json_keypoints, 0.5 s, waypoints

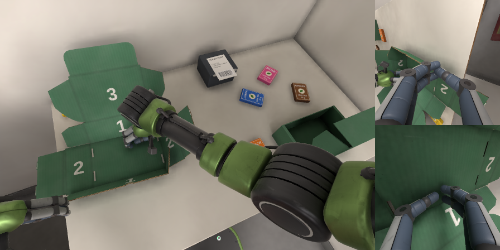R 535 139 17, 9 47 -88, -7 88 47, 3, tips 0 -6 141, 12 14 146, -12 15 147. L 367 331 87, 6 -60 -80, -5 80 -60, 0, tips 0 2 143, 12 -3 145, -12 -2 145. Base. Camera 245 84 636, 44 -19 -88, -28 -96 6
{"right": {"points": [523.9, 82.4, 121.7, 535.4, 128.8, 11.0, 533.8, 149.4, 22.0], "thumb": [0.0, -5.8, 140.7], "index": [11.5, 14.4, 146.4], "middle": [-11.5, 15.0, 146.9]}, "left": {"points": [359.7, 403.4, 182.4, 366.6, 339.2, 80.7, 367.7, 323.3, 92.8], "thumb": [0.0, 1.8, 142.9], "index": [11.5, -3.1, 145.2], "middle": [-11.5, -2.4, 145.2]}, "base": [0.0, 0.0, 0.000]}

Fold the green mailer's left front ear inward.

{"right": {"points": [522.3, 83.6, 114.3, 533.9, 120.2, -1.6, 530.8, 159.9, 19.4], "thumb": [0.0, -28.1, 149.0], "index": [11.5, 14.0, 146.4], "middle": [-11.5, 15.0, 147.0]}, "left": {"points": [355.9, 408.7, 122.9, 361.9, 343.1, 22.1, 363.3, 327.4, 34.4], "thumb": [0.0, 4.8, 143.9], "index": [11.5, -4.8, 145.8], "middle": [-11.5, -4.4, 146.2]}, "base": [0.0, 0.3, 0.000]}
